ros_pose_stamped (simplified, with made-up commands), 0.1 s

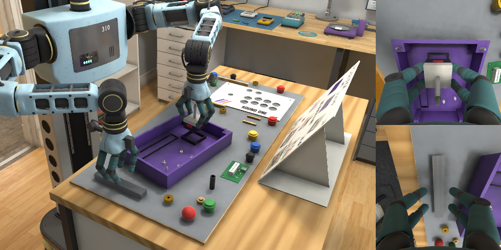R 470 -240 63, 0 0 -100, -15 99 0, 40, tips 19 -28 131, 19 28 131, -19 28 131, -19 -28 131. L 480 72 92, 0 0 -100, 100 -3 0, 43, tips 19 29 130, 19 -30 131, -19 -30 131, -19 29 131. Base. Camera 1082 -743 679, -52 68 -52, 78 63 3
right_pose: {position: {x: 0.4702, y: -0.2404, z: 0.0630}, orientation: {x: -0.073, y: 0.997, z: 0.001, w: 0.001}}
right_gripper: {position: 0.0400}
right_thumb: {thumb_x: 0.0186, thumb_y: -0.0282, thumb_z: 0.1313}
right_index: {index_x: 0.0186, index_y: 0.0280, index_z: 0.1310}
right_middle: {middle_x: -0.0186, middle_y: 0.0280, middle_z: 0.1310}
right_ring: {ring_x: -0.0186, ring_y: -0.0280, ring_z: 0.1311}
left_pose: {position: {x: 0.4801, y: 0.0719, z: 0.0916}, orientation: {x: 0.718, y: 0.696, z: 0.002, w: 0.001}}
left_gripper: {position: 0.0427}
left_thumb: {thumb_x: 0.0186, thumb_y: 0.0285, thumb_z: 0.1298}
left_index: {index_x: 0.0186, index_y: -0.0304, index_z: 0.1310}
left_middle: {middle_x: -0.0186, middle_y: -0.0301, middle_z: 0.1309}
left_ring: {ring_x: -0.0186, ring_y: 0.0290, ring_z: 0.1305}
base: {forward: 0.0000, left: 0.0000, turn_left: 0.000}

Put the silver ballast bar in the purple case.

right_pose: {position: {x: 0.4701, y: -0.2399, z: 0.0631}, orientation: {x: -0.073, y: 0.997, z: 0.000, w: 0.001}}
right_gripper: {position: 0.0402}
right_thumb: {thumb_x: 0.0186, thumb_y: -0.0279, thumb_z: 0.1312}
right_index: {index_x: 0.0186, index_y: 0.0277, index_z: 0.1313}
right_middle: {middle_x: -0.0186, middle_y: 0.0277, middle_z: 0.1313}
right_ring: {ring_x: -0.0186, ring_y: -0.0277, ring_z: 0.1313}
left_pose: {position: {x: 0.4794, y: 0.0706, z: 0.0841}, orientation: {x: 0.717, y: 0.697, z: 0.000, w: 0.003}}
left_gripper: {position: 0.0277}
left_thumb: {thumb_x: 0.0186, thumb_y: -0.0021, thumb_z: 0.1172}
left_index: {index_x: 0.0186, index_y: 0.0174, index_z: 0.1050}
left_middle: {middle_x: -0.0186, middle_y: 0.0176, middle_z: 0.1050}
left_ring: {ring_x: -0.0186, ring_y: -0.0175, ring_z: 0.1050}
base: {forward: 0.0000, left: 0.0001, turn_left: 0.000}
